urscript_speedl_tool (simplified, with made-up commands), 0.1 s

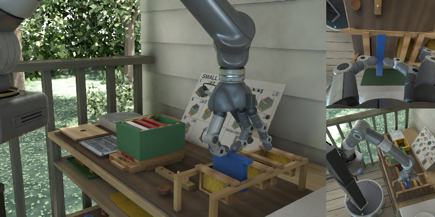R 163 286 769, 3 100 2, 81 -4 59, 12, tips 0 -19 159, 30 107 170, 0 16 160, -30 107 171. Base. Camera 445, 0 23 97, 100 0 0

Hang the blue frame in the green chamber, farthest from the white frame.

speedl(in_tool([0.075, 0.020, -0.193, 0.00, 0.00, 0.00]), a=5)
rq_move(255)
set_thumb([0.000, 0.000, 0.000])
set_index([0.000, -0.024, 0.009])
set_middle([0.000, 0.000, 0.000])
set_ring([0.000, -0.016, 0.008])
set_base([0.000, 0.000, 0.00])
